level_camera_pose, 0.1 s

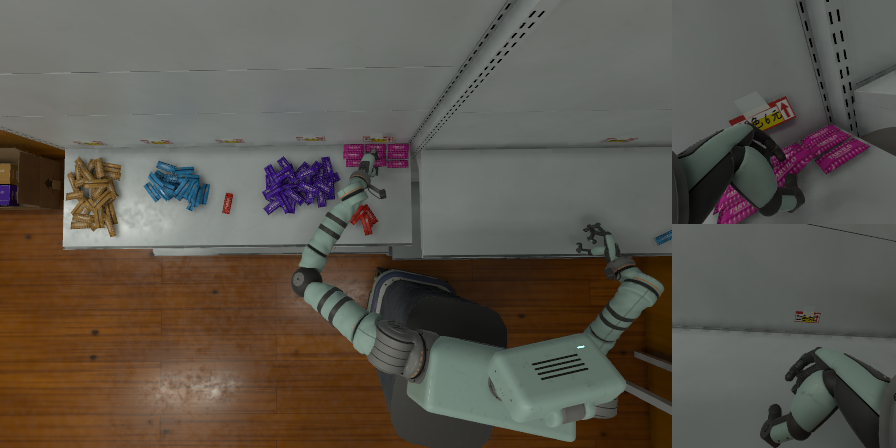R 720 1047 8, -55 79 27, 44 0 90, 22, tips 13 15 91, 14 63 92, 5 37 62. L 122 1147 256, 43 88 18, 2 19 -98, 12, tips 15 -22 91, 14 -55 92, 5 -38 53. Base. Camera 1174, -1 100 4, 100 1 0
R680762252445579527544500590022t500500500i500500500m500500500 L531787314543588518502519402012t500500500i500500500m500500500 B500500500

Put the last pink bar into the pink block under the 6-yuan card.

L531788314544588517501519402000t500496498i501506497
